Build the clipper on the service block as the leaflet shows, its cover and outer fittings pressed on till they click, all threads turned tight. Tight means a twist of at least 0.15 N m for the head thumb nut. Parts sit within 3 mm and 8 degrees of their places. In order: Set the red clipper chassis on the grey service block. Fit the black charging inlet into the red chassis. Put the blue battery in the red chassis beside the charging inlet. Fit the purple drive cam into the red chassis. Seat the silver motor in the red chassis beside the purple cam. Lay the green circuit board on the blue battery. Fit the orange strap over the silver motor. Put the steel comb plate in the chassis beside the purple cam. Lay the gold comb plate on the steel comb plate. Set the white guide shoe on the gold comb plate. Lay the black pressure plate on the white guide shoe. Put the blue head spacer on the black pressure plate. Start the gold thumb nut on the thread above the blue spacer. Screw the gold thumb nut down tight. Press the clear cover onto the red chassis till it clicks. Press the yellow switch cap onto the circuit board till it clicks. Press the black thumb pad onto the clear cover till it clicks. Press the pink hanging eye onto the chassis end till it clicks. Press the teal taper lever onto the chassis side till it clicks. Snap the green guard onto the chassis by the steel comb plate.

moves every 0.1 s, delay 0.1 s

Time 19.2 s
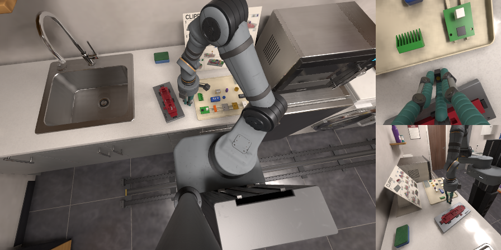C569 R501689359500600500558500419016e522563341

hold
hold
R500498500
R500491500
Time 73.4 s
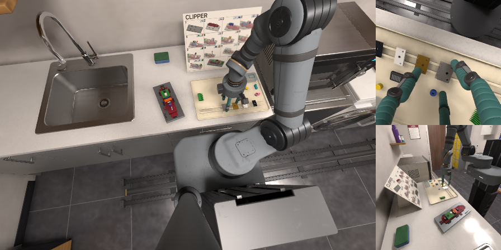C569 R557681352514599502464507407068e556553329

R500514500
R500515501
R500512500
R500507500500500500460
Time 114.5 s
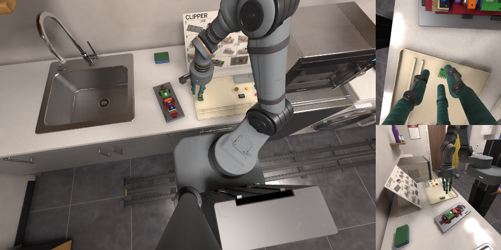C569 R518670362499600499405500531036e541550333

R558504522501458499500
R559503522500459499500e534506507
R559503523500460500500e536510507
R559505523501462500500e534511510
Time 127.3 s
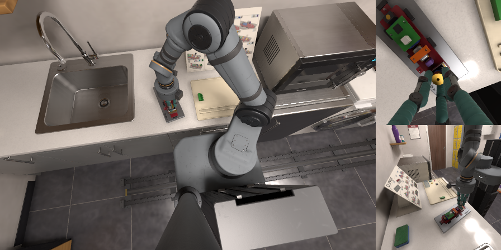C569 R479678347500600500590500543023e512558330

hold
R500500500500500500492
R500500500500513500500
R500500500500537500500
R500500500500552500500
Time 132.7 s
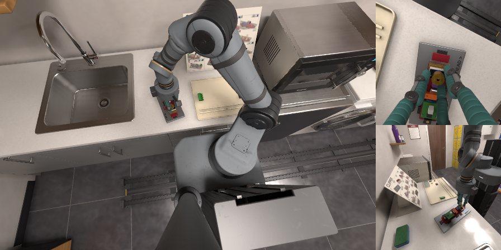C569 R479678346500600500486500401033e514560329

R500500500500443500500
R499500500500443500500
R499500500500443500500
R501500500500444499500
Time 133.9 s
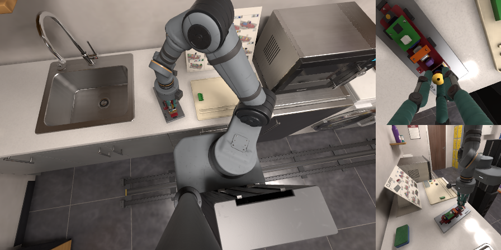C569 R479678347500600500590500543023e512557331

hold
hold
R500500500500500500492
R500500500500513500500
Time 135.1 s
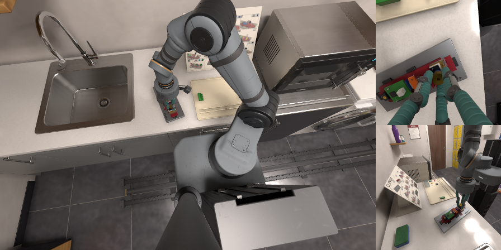C569 R479678347500600500553500415022e513559330

R501500499500557500500
R501500499500558500500e503505498
R500500499500557500500
R500500499500556500500
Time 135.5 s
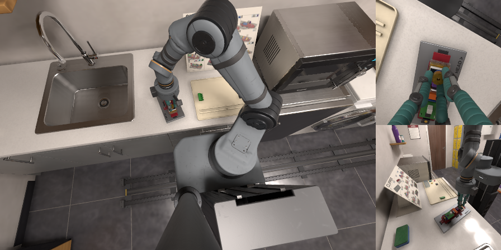C569 R479678347500600500469500405022e514560329

R500500499500557500500
R500500499500557500500
R500500499500557500500
R500500499500557500500e504504497
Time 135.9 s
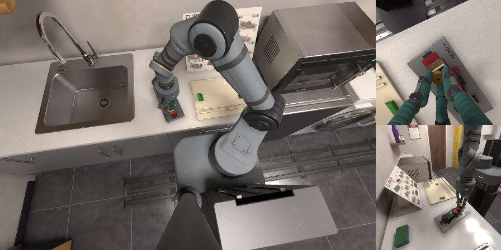C569 R479678347500600500407500462022e515561329

R500500499500557500500
R500500499500557500500
R500500499500557500500
R500500499500557500500
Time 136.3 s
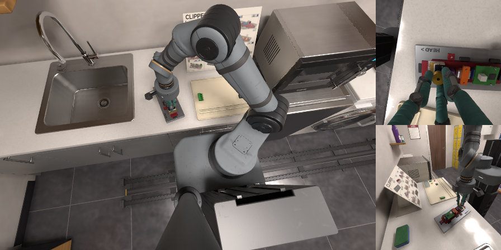C569 R479678347500600500412500547022e516562328

R500500499500558500500
R500500499500557500500e504505496
R500500500500556500500
R500500500500544500500
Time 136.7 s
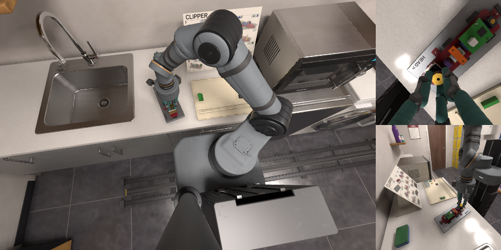C569 R479678346500600500479500598022e517564326

R500500500500521500500
hold
hold
R500500500500500500510
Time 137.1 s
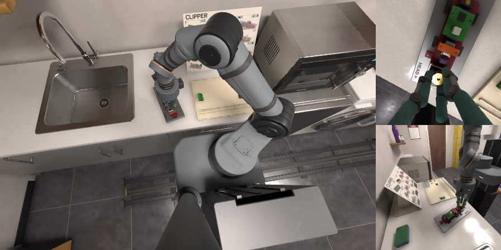C569 R479678347500600500508500600022e518565326

hold
hold
R500500500
R500500500500496500500
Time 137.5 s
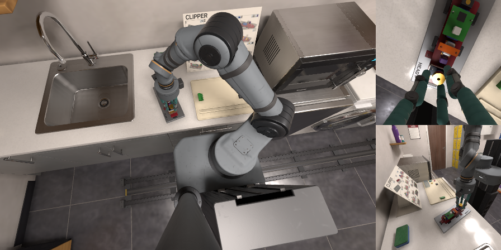C569 R479678347500600500509500600032e518565326

R500500500500476500500
R500500500500454500500
R500500500500445500500
R500500500500443500500
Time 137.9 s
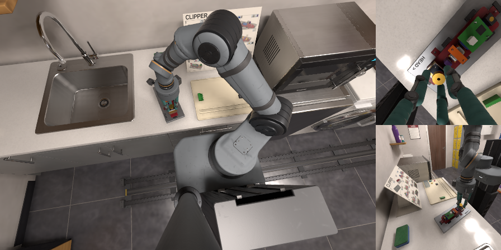C569 R479678346500600500462500593032e517564327

R500500500500443500500
R500500500500443500500e499500501
R500500500500443500500
R500500500500444500500
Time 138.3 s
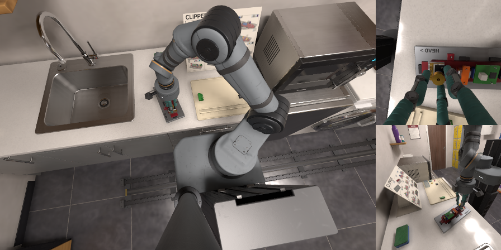C569 R479678346500600500405500531032e517563327

R499500500500443500500
R500500500500443499500
R501500500500443499500
R500500500500444500500
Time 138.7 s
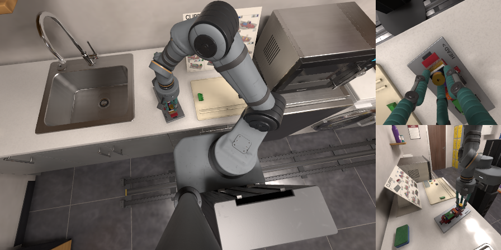C569 R479678346500600500415500447032e515561328

R500500500500443500500
R500500500500443500500
R500500500500443500500e499499501
R500500500500443499500
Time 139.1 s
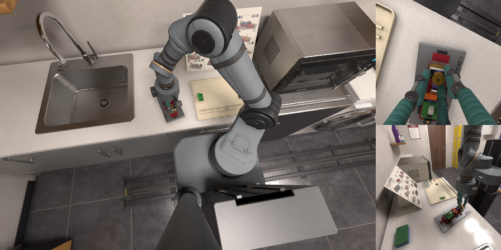C569 R479678346500600500486500401032e514559329

R500500500500443499500
R499500500500443500500
R500500500500443500500
R501500500500444500500
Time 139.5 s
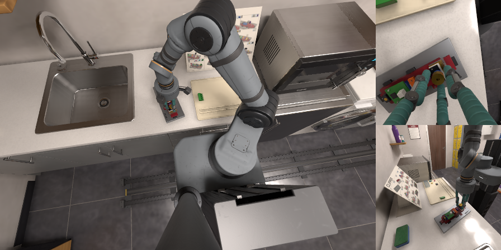C569 R479678346500600500567500426032e513558330

R500500500500444500500e499500500
R499500500500443500500
R500500500500443500500
R501500500500447499484
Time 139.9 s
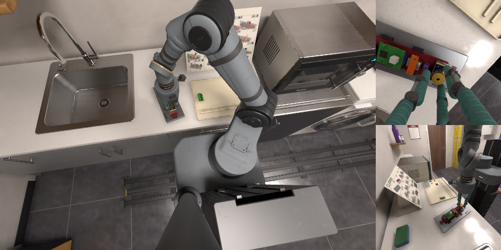C569 R479678347500600500600500504032e512558331

R500500500500467499500
R500500500500489500500
hold
hold
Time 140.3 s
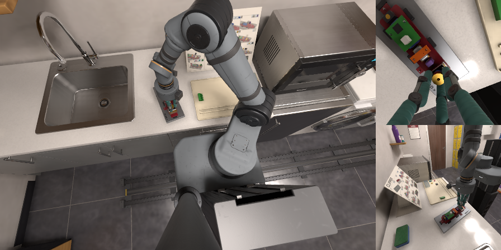C569 R479678347500600500590500543024e511558331

hold
hold
hold
R501500499500504500492
R501500499500524500500
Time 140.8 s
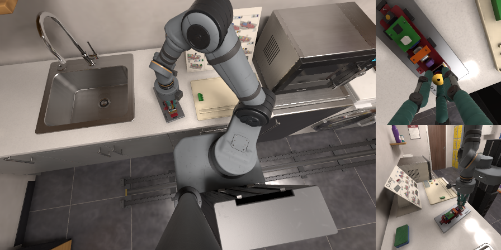C569 R479678347500600500590500543023e511558331

R501500499500546500500
R501500499500556500500e503503497
R500500499500558500500
R500500499500558500500
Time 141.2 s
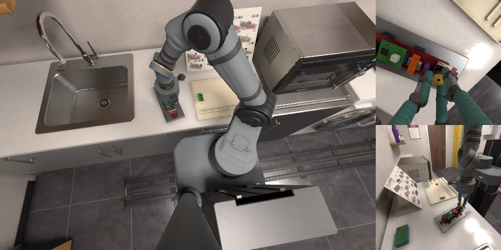C569 R479678347500600500599500487022e512558330

R500500499500558500500
R500500499500557500500
R500500499500558500500e504505497
R500500499500557500500
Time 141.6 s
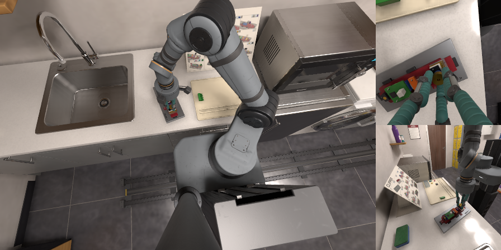C569 R479678347500600500553500415022e512559330

R500500499500557500500
R500500499500556500500
R500500499500557500500
R500500499500557500500
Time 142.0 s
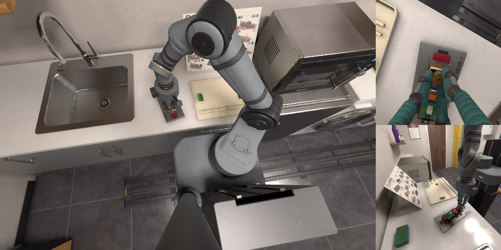C569 R479679346500600500469500405022e514560329

R500500499500557500500
R500500500500556500500
R500500500500557500500
R500500500500557500500e505504497
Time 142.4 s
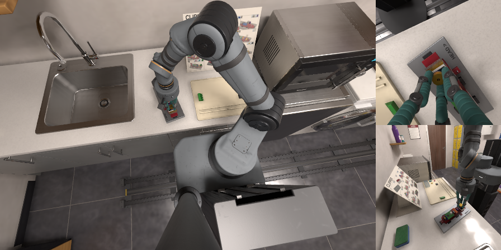C569 R479679347500600500407500463022e515561329

R500500500500557500500
R500500500500557500500
R500500500500557500500
R500500500500557500500
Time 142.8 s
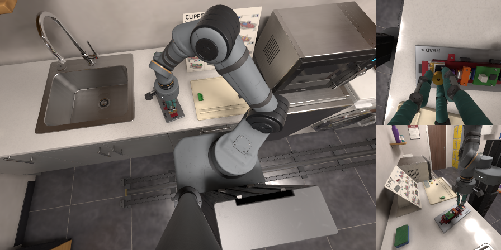C569 R479678347500600500412500547022e516563328

R500500500500557500500
R501500500500557500500e505505496
R501500500500553500500
R501500500500533500500
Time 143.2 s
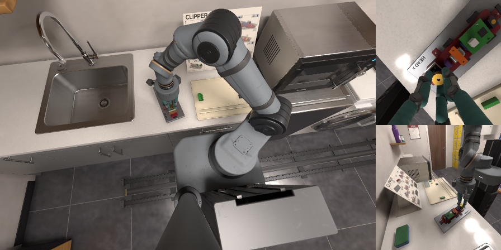C569 R479678346500600500479500598022e518564326

hold
hold
hold
R500500499500500500510
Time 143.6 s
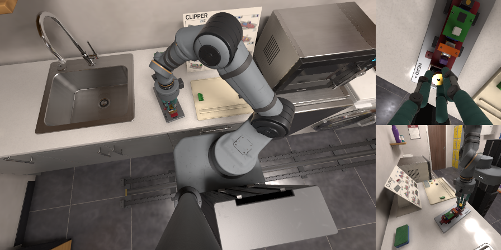C569 R479678347500600500509500600022e518565326

hold
hold
hold
R500500501500487500500
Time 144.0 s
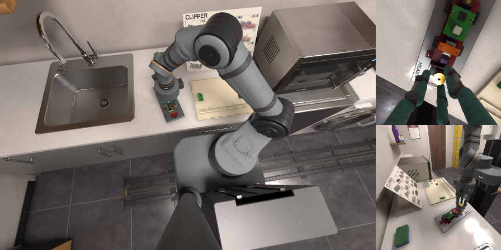C569 R479678346500600500509500600032e518565326

R500500501500464500500
R500500500500448500500
R500500500500444500500
R500499500500443500500
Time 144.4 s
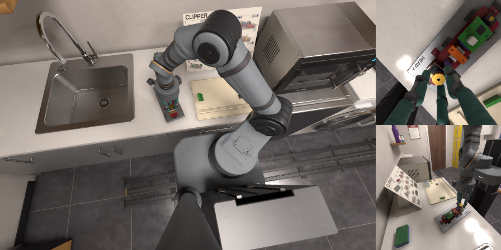C569 R479679347500600500463500593032e517564327

R500499500500442500500
R500500500500442500500e499498501
R500500500500443500500
R500500500500444500500
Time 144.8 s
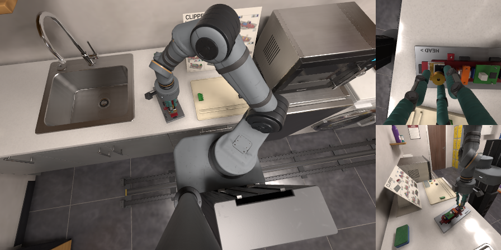C569 R479678347500600500405500530032e516562328

R500500500500444500500
R500501500500443500500
R500500500500443499500
R500500500500443499500
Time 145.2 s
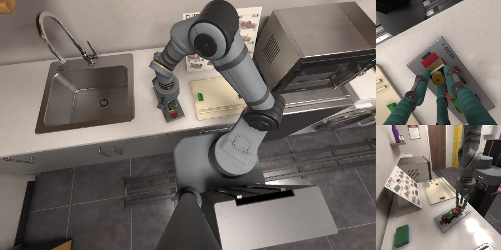C569 R479678347500600500415500447032e515561329

R500500500500443500500e500499500
R500500500500443500500
R501500499500444500500
R500500500500443500500
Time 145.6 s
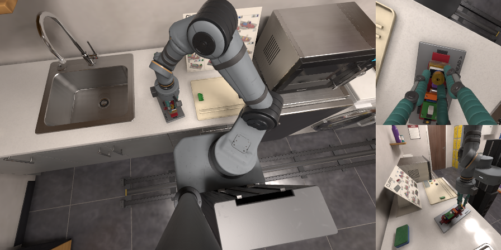C569 R479678347500600500486500401032e514560329

R499500500500443500500
R500500500500443499500
R500500500500443499500
R499500500500444500500
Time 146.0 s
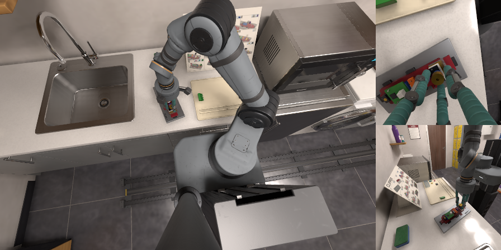C569 R479678346500600500567500426032e512559330

R500500500500443500500e501499499
R500500500500443500500
R501500500500443500500
R500500500500456500484
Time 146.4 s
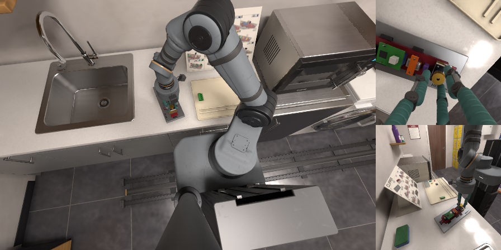C569 R479678347500600500600500504032e512558331

R500500500500480500500
R500500500500495500500
hold
hold
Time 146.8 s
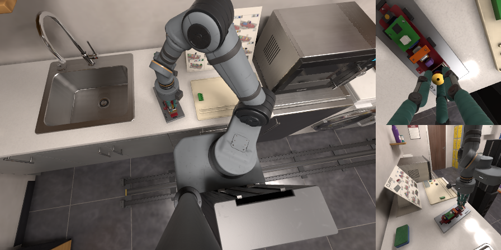C569 R479678347500600500590500543024e511557331

hold
hold
R500500500500500500492
R500500500500513500500
R500500499500536500500
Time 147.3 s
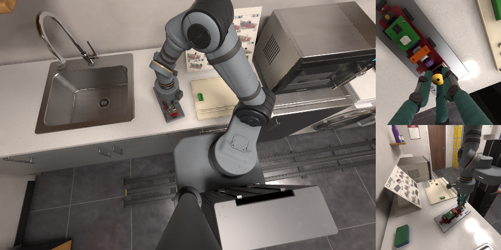C569 R479678347500600500590500543022e511557331

R500500500500552500500
R500500500500557500500
R500500500500557500500e503503497
R500500500500557500500
